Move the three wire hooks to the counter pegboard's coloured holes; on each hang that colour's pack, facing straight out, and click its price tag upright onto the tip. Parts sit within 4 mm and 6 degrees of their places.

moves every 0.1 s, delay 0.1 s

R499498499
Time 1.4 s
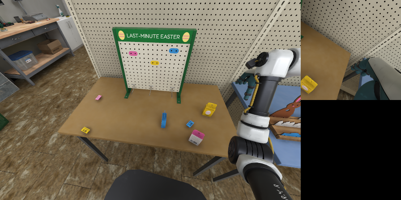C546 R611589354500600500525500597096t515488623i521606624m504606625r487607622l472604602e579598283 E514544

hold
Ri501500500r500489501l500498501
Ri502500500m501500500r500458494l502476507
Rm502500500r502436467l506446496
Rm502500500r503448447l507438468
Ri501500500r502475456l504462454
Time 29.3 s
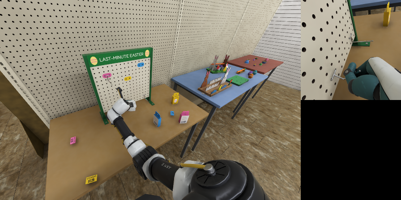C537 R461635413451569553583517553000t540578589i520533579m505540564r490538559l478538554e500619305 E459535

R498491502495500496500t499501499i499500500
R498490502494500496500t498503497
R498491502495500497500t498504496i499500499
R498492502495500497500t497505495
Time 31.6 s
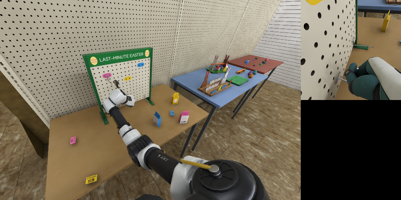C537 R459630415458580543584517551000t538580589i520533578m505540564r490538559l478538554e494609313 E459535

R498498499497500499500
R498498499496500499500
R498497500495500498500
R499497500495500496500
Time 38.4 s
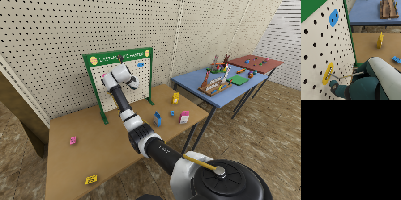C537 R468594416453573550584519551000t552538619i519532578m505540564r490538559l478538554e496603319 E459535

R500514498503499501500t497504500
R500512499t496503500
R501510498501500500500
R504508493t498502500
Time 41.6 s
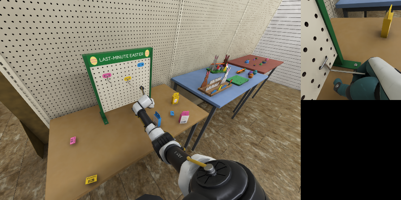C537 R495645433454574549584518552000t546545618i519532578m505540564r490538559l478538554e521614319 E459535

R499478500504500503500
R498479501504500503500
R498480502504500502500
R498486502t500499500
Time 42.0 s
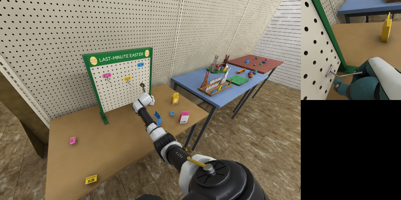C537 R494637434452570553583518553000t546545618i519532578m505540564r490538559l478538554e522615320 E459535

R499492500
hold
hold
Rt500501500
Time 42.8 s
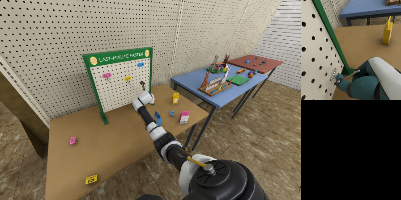C537 R494635434451569554583517553000t548566607i519532578m505540564r490538559l478538554e522614320 E459535

Rt498509490
Rt497506491
Rt497505492
Rt497504493
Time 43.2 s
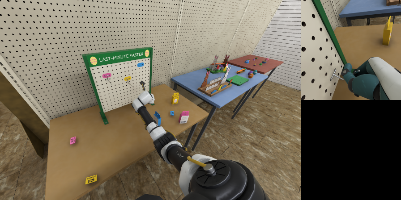C537 R494635434451569554583517553000t545579594i519532578m505540564r490538559l478538554e522614320 E459535

Rt497504494
Rt497503495
Rt496501498
Rt497498501i500501500
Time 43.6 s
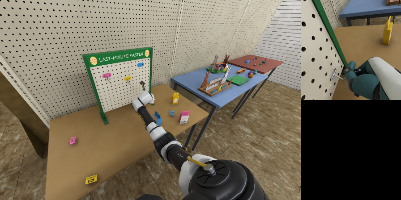C537 R494635434451569554583517553000t542582588i519532579m505540564r490538559l478538554e522614320 E459535

Rt499495503
Rt500497503
R499495500498500499500t500497502
R498492502496499498500i501500499
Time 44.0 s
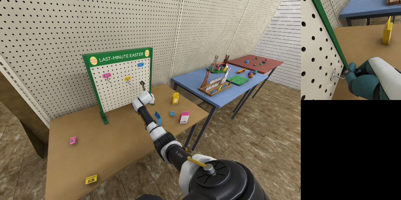C537 R494635434451569554583517553000t540579590i519533579m505540564r490538559l478538554e521614320 E459535

R498489503494499497500
R498490503494500496500t499501499
R497491502495500496500t498502498i500500499
R497493502496500497500
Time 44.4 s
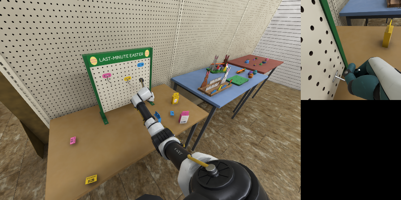C537 R493632436454575548584518552000t540579590i520532578m505540564r490538559l478538554e517609324 E459535

R497492502496500497500t498503497i499500500
R496492503496499497500t498503497
Rt498504496i499500501
hold
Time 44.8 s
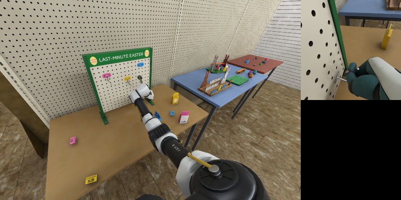C537 R492630437457579543584517551000t539580588i519532578m505540564r490538559l478538554e514604327 E459535

Rt498503497
Rt498502498
Rt499501499
Rt496500500
Rt496500501
Rt496500501
Rt496500500
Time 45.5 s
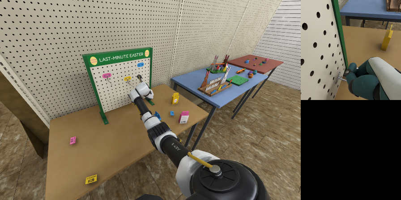C537 R493630437457580543584517551000t538579590i519532579m505540564r490538559l478538554e514604327 E459535

hold
hold
Rt497501499
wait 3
R499499498499500499500
R499498498498500499500
R499497499497500498500
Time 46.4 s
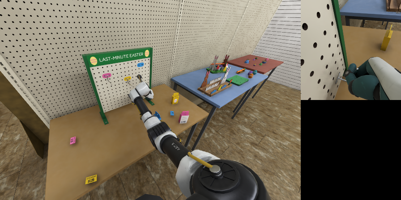C537 R493630437458580542584517551000t538579590i519532579m505540564r490538559l478538554e514604327 E459535

R499496499496500498500
R499495499495500497500
R500496498495499496500
R501497495
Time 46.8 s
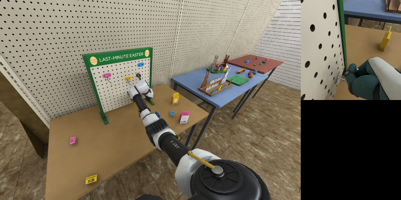C537 R493629437461585537585517550000t538579590i519532579m505540564r490538559l478538554e511600329 E459535

R504498492499500499500
R508498487
R511495483
R512484478500501500500
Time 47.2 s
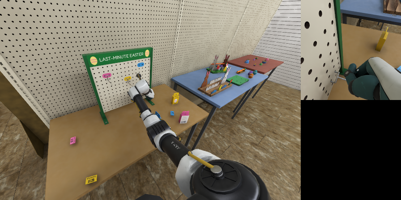C537 R495629432462585536585517550000t538579590i519532579m505540564r490538559l478538554e515604327 E459535

R512470476
R509456479500502501500
R505447482500502501500
R502442486501503501500
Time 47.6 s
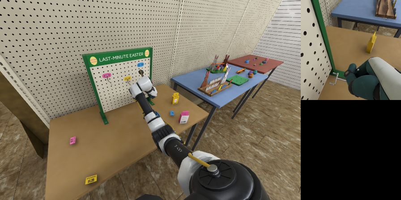C537 R499614424462585537586518548000t538579590i519532579m505540564r490538559l478538554e519606326 E459535

R500441490501503501500
R497440494500503501500
R494440497500503501500
R492441501501503501500
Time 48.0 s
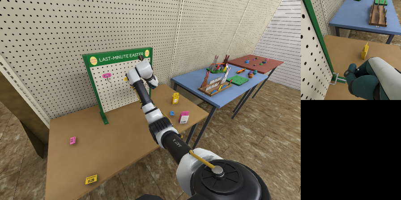C537 R498590422463584540588519544000t538579590i519532579m505540564r490538559l478538554e513596332 E459535

R490443503501502501500
R489445506501502501500
R488450509501502501500
R487463512500502501500
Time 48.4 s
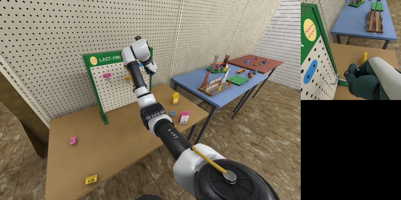C537 R494568425463583542589519541000t538579590i519532579m505540564r490538559l478538554e504578337 E459535

R487475512
R491487508
R497494502
hold
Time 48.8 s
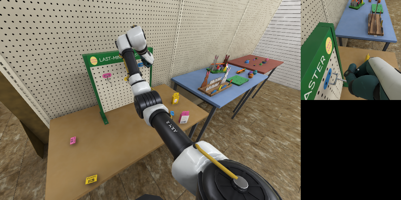C537 R491562429463583541589520540000t538579590i519532579m505540564r490538559l478538554e500568337 E459535

hold
R500498498501500500500
hold
hold
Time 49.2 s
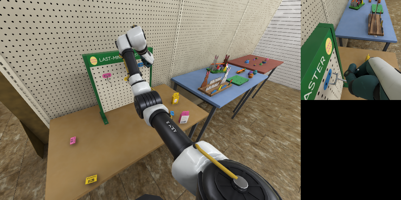C537 R491562429463583542589520540000t538579590i519532579m505540564r490538559l478538554e500569337 E459535

R499498500496500499500
R498498502493500497500
R497497503493500497500
R497497503495500498500
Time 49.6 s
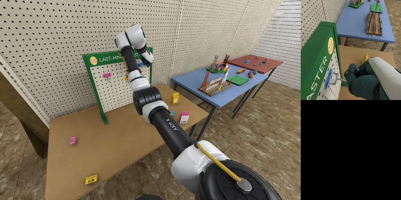C537 R490562430465587536590520539000t538579590i519532579m505540564r490538559l478538554e499561338 E459535

R497497503497500499500
R496497503
R496497503
R497497503
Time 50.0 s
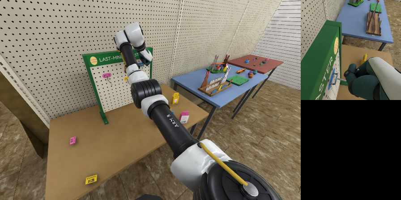C537 R488562432466588533590521538000t538579590i519532579m505540564r490538559l478538554e498555337 E459535

R498498502503500501500
R499500500505500503500
R500502498507500505500
R501503497509500506500
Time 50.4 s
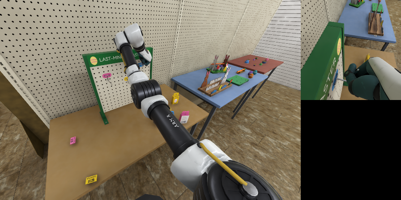C537 R488562433463584538589522540000t538579590i519532579m505540564r490538559l478538554e498559338 E459535

R501504496510500506500
R501504496510500507500
R501503497509500506500
R501502497508499505500
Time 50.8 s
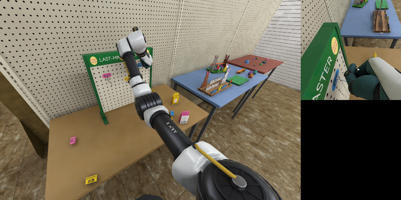C537 R488564433456575549587524543000t538579590i519532579m505540564r490538559l478538554e501573337 E459535

R501500497
hold
hold
Rt504494507i501501499
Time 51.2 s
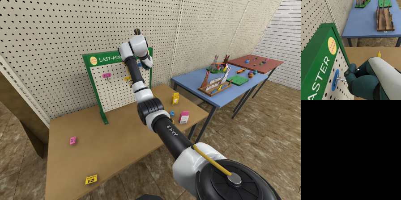C537 R488565433454572552586524544000t538579590i519532579m505540564r490538559l478538554e503577337 E459535

Rt505493508
Rt504493508
Rt504492508
Rt503491508
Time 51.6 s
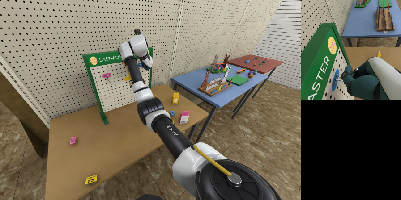C537 R488565433454572552586524544000t543571599i520533578m505540564r490538559l478538554e503577337 E459535

Rt503491508
Rt502490507
Rt502490507
Rt502490506
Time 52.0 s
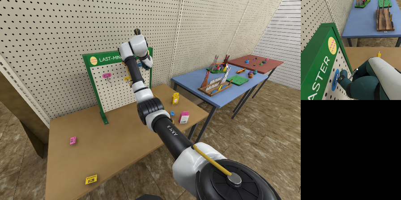C537 R488565433454572552586524544000t547560608i520533578m505540564r490538559l478538554e503577337 E459535

Rt502489506
Rt502489505
Rt502490505
hold
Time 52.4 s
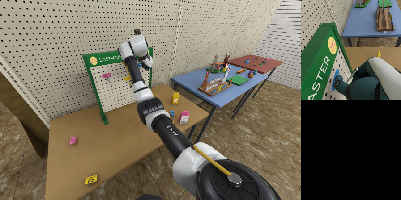C537 R488565433454572552586524544000t549547615i520533578m505540564r490538559l478538554e503577337 E459535

R501502498501500500500t502494504
R502511496502499500500t501496503
R504518495502497499500t501497502
R505519494502496498500t500498501
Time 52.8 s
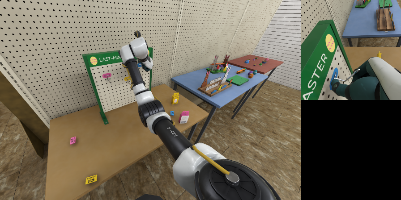C537 R489569432453571552586523546000t551541619i520533578m505540564r490538559l478538554e505582336 E459535

R504518494503496498500t500499500
R502519495503497498500
R501518496502497499500
R500514498502498499500
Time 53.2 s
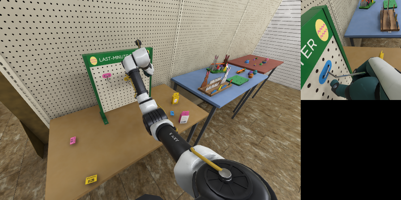C537 R490578431452571552584519551000t551540619i520533578m505540564r490538559l478538554e509591333 E459535

R500511498t498502500
R501510497501499499500t497503500
R504508492t497504500
R509505485499499499500t497503499
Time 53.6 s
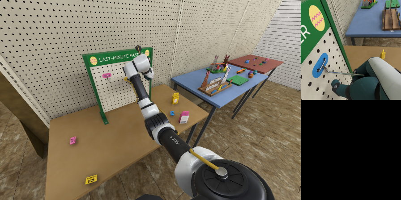C537 R491583430452570552583517553000t548542619i520533578m505540564r490538559l478538554e512596332 E459535

R512501481498500499500
R512499480498500499500
R509498483498500499500t499501500
Rt500501500
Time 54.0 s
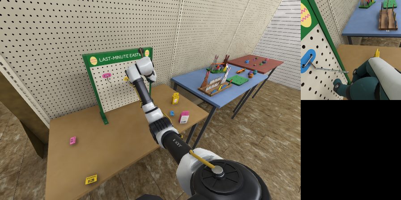C537 R495584423453572551583517552000t546544618i520533578m505540564r490538559l478538554e517600330 E459535

R501498497
hold
hold
R508498488t488489505i500503517m500497516r500501505l501502505
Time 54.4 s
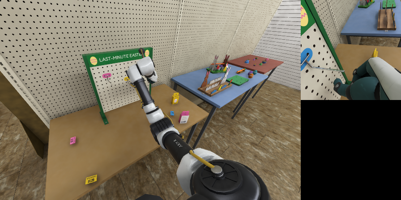C537 R495584422453573550583518552000t546545618i520533578m505540564r490538559l478538554e517600330 E459535

R518499478t471468507i503537545m500522553
R530505477501501499500t472457506i504564544m501553558l501501504
R537511483501502498500t481462501i503557527
R538516495501503498500t492478498i501531504r500501501l501500501
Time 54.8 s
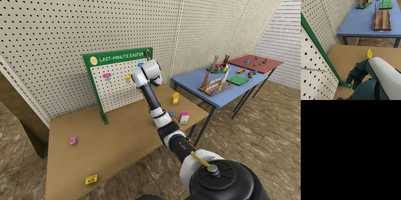C537 R506586415455573552584516551064t518505626i524588626m506581624r490539564l479539559e531606328 E459535

R536519504502503498500t497490498i500510499m501517501r500501501
R534520510502503498500r500501501l500500501
R533520511502503498500r500501501
R534519511502503498500m500502500r500501501
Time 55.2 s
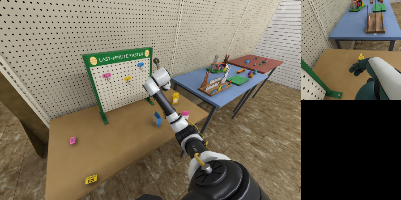C537 R520595419459573555587512548087t515496624i524597625m507597625r490540565l479539560e551607325 E459535

R534519510502503498500i500501500
R535520511502503498500
R534520511502503498500
R534520511502504498500
